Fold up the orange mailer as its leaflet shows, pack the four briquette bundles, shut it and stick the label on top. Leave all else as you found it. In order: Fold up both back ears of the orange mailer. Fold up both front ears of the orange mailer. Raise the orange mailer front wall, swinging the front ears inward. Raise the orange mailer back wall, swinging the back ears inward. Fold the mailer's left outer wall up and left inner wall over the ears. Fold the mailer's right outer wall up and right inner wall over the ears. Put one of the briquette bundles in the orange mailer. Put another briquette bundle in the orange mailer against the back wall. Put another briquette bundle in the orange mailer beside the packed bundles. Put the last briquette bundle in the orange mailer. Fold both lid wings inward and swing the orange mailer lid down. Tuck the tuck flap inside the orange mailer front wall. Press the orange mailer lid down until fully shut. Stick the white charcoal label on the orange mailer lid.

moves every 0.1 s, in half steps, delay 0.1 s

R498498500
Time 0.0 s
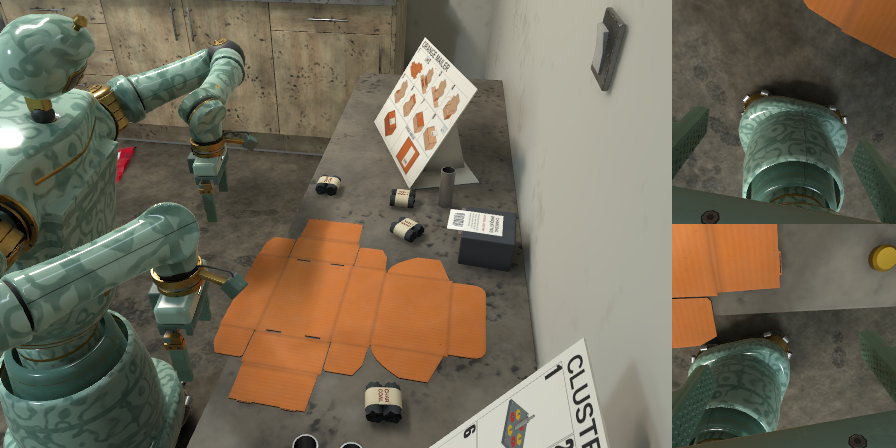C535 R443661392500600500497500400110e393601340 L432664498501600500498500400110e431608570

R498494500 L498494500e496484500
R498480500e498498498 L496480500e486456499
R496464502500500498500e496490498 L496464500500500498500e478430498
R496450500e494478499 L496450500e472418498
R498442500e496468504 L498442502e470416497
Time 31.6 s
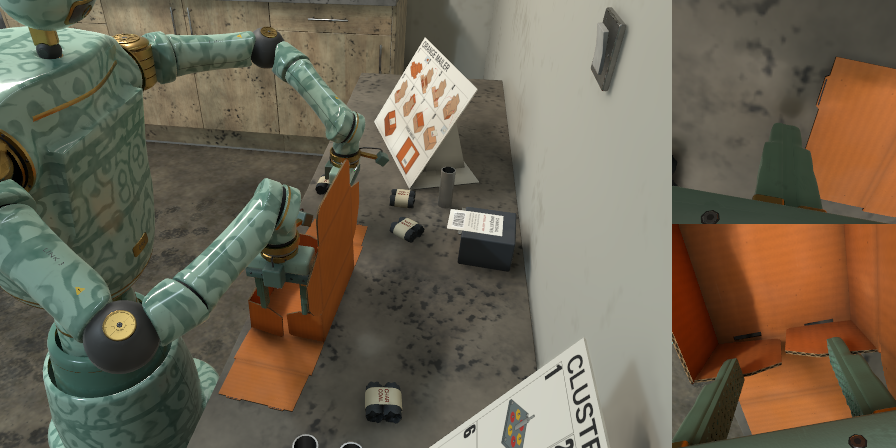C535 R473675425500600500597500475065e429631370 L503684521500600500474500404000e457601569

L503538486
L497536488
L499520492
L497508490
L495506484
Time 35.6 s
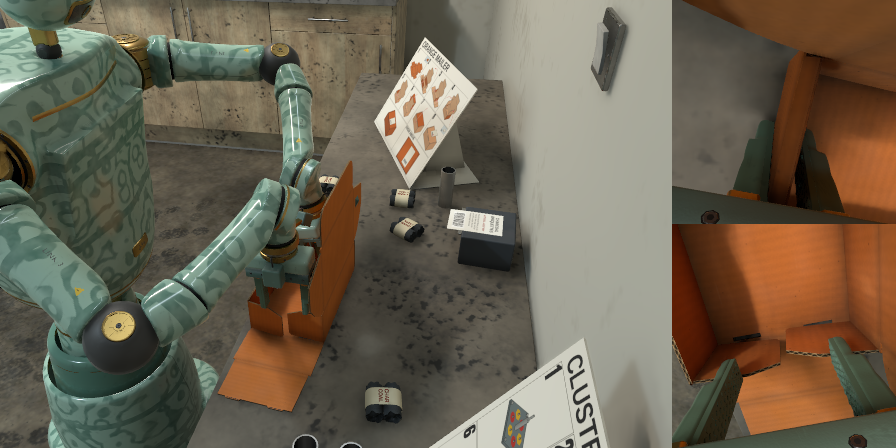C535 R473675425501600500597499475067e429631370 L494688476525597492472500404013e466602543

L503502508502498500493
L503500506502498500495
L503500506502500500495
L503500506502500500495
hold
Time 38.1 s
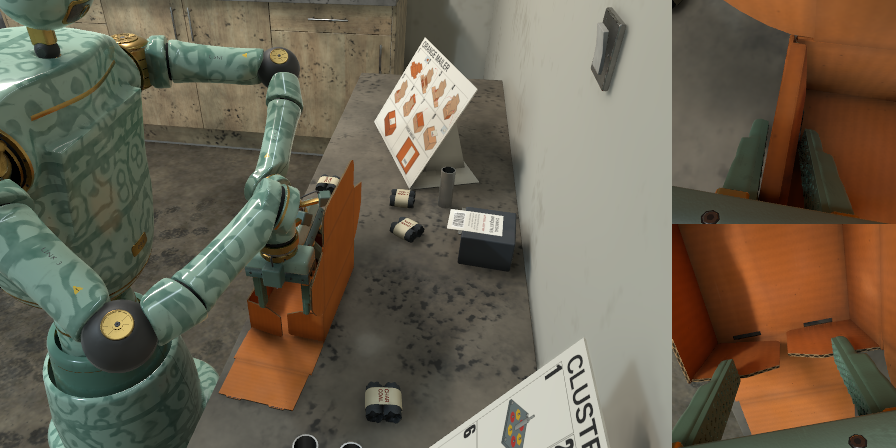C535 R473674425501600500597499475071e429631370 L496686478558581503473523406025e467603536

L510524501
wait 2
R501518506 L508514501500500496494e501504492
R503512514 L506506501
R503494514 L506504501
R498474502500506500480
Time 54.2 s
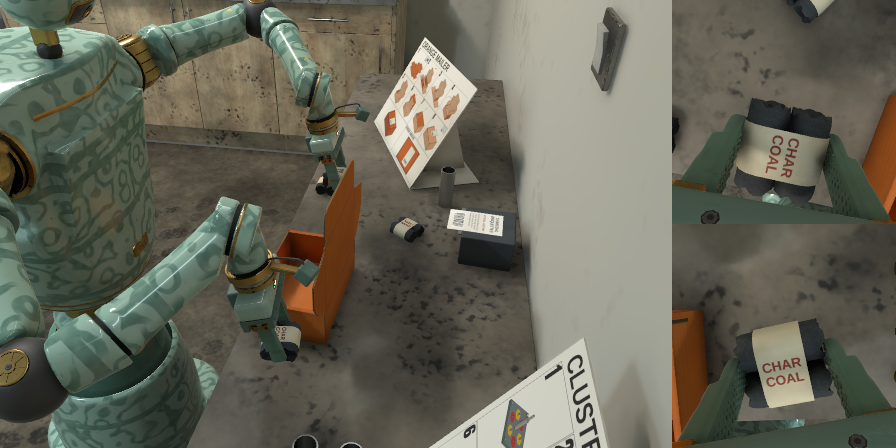C535 R474661395521598498493500400059e411623348 L497657509525597499482503402058e453584573

R437484605500510502500 L390498424497496506500
R441482605500510502500 L390496426498496504500
R445482600500510502500 L397496431496498504500e523470440
R465488563 L433498456e516482459
R484494525 L471498484
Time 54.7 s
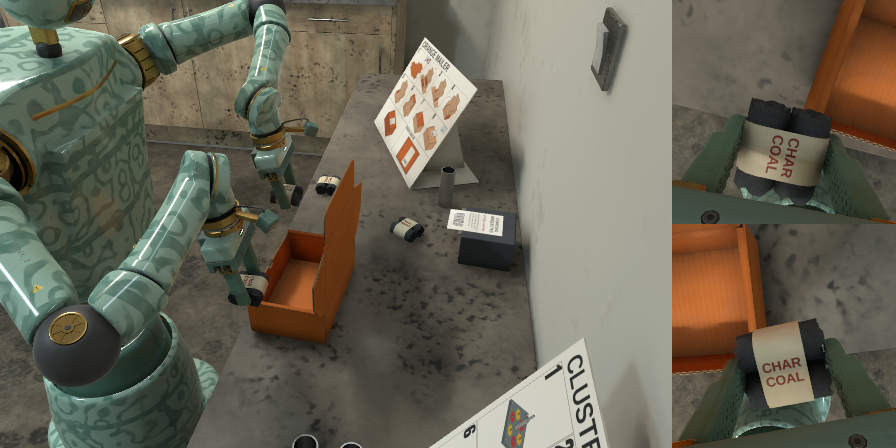C535 R459657422521598496485499401059e425618358 L470657490522598497484500401058e459577559

L494500497
hold
hold
hold
hold
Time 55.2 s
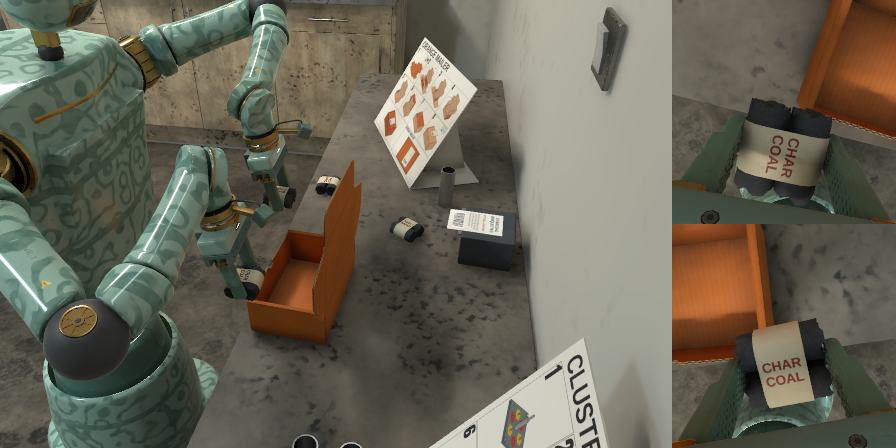C535 R458657422520598497485500401059e426618357 L469657489521598496484500401058e460577559

R498500500
hold
hold
hold
R518504502500504500500 L527508466500502500500
R536508503500506500500 L554516434500506500500
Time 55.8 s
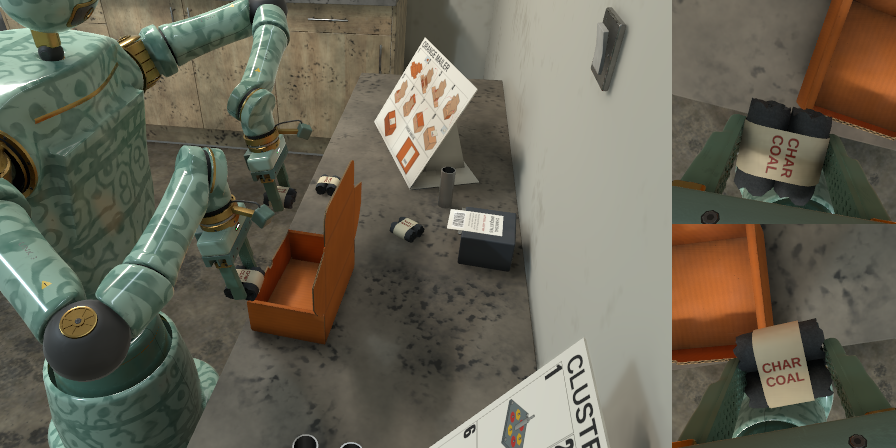C535 R458657422520598497485500401059e426618357 L469657489521598496484500401058e460577559

R546512502502506500500 L569522418500508500500
R546512502502506498500e504518520 L569520418500508500500
R544510504500508498500e506518523 L567522419500508500500
R542510504500508498500 L563528421498508498500
R544512502500506498500 L549554440498506498500
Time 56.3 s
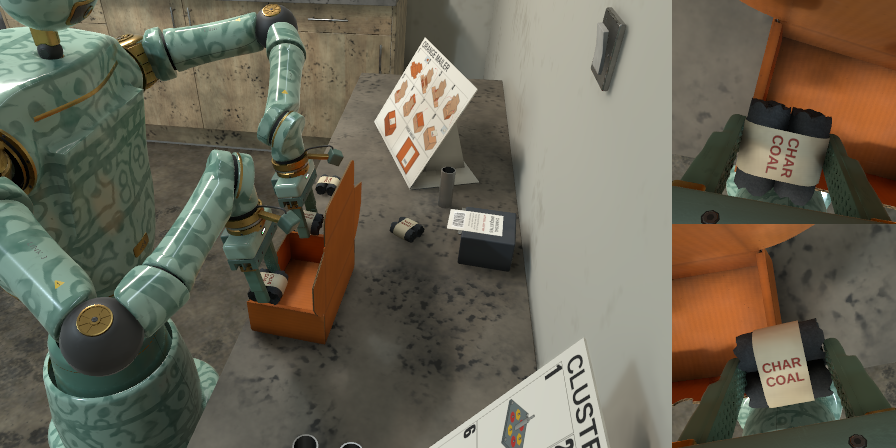C535 R469660423520598496479500402059e428621362 L485662470519598496478501402058e466583540

R546512502500506498500 L531578461498504498500
R544510504500506498500 L514596481
R540508505500506500500 L504598494
R524504502500504500500 L506574499
R510500501 L510542499498500500514
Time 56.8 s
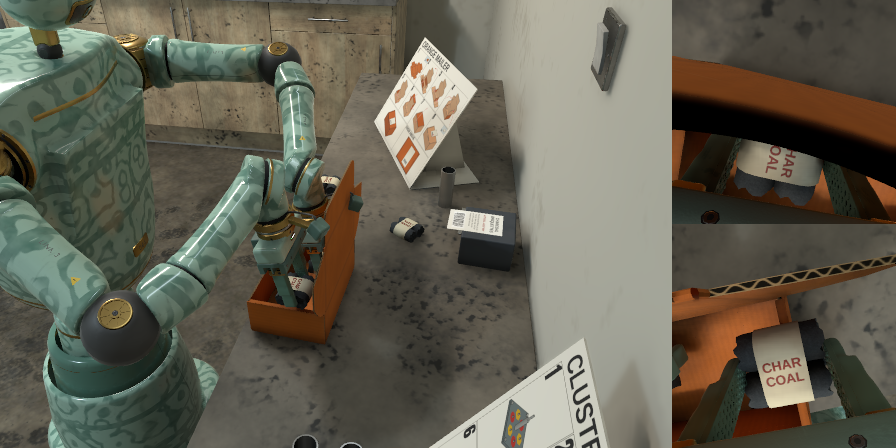C535 R480663424519598494473500404059e431624368 L493682461520598495475500403058e468599528

L508514499
hold
L500500500
L498500500
L498498500
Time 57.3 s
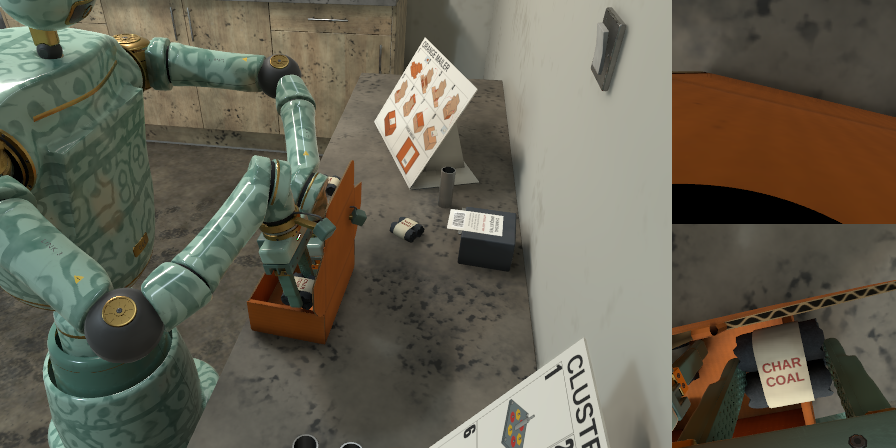C535 R482664424520598494473500404059e431624369 L495688461520598495475500403072e467604527

L498488500
L498452500
L498416502
R498498500 L496396502
R499500506 L491398507502500500505
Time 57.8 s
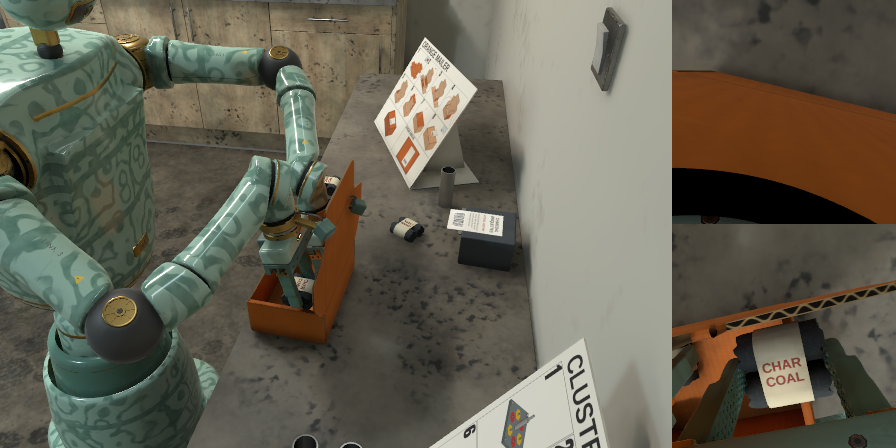C535 R482664424520598494473500404059e431624369 L494676461520598494475499403072e468594530

R511508539 L473424536
R520522572e529520565 L450452570502500502509
R518550572 L438468589502500504500
R512578547 L436470593502500504504
R506596521 L434470589502500504500
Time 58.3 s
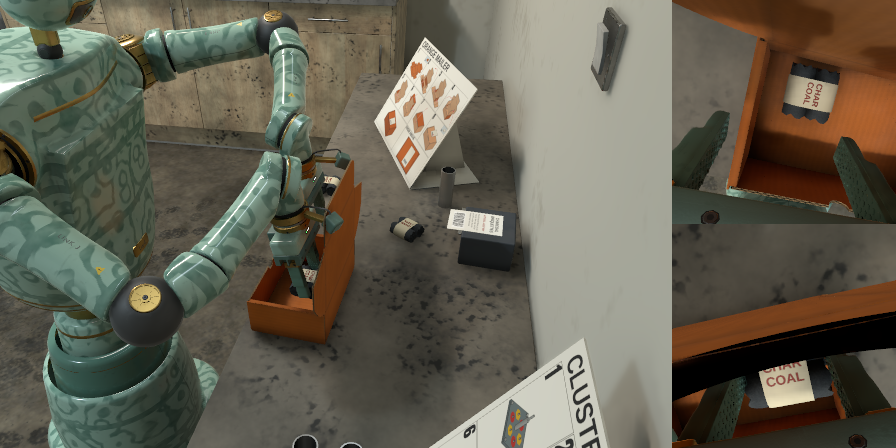C535 R485669435519598494473499404059e435628379 L486661473519598495475500403081e466584543

R503596506 L439472581502500504500
R506572499 L461484555502500504500
R510540497500500498513 L484496523
R508516495
R502508498
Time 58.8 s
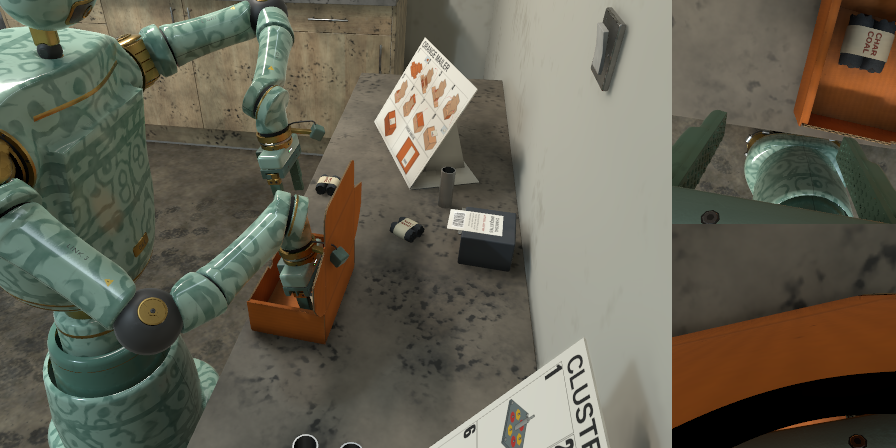C535 R487688437520598494473500404067e431638384 L474656489517598495475500403085e460580560

hold
hold
hold
R498488498
R496452500
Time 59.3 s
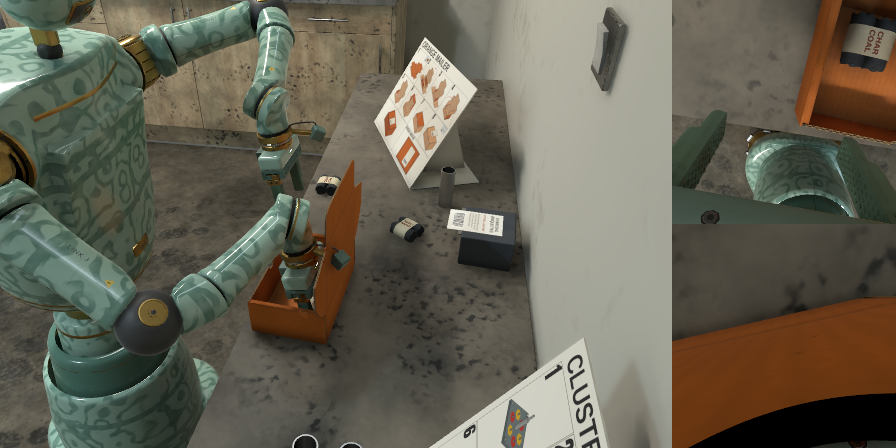C535 R487689437520598494473500404072e431638384 L474656488517598496475500403085e460580559

R496416502
R494396501
R486398497500500500504
R455424482500500502500
R421452465500500504504 L498498500
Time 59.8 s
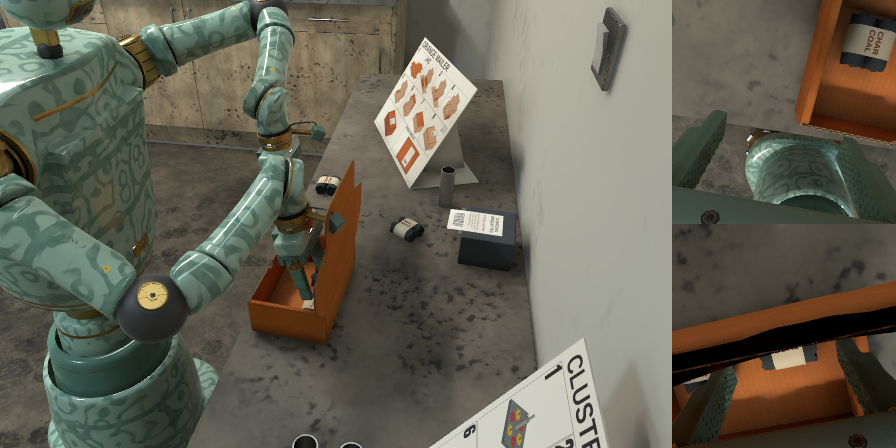C535 R483666436520598495473500404076e436626378 L474656489517598496475500403085e460580559

R402466453499500506500e470474427
R398468453499500506505
R397470455
R405472458501500506500
R438482473
